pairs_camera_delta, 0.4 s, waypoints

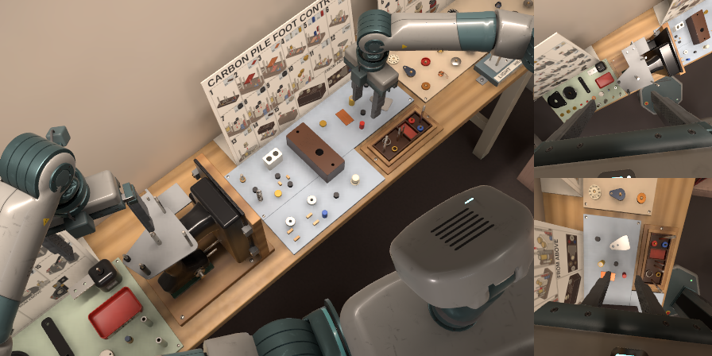R 242 -180 1376, 9 45 89, 60 69 -41, 56. L -263 99 938, 9 44 89, 94 -34 7, 128. Base. Camera 1260, -9 -44 -90

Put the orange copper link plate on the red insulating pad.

R: position x=-44 y=+9 z=+58 rotation rx=+0.6 ry=+0.3 rz=+1.0 | L: position x=+0 y=+0 z=+0 rotation rx=+0.1 ry=+0.0 rz=+0.0 | base forward=+0 left=+0 turn_left=+0.0
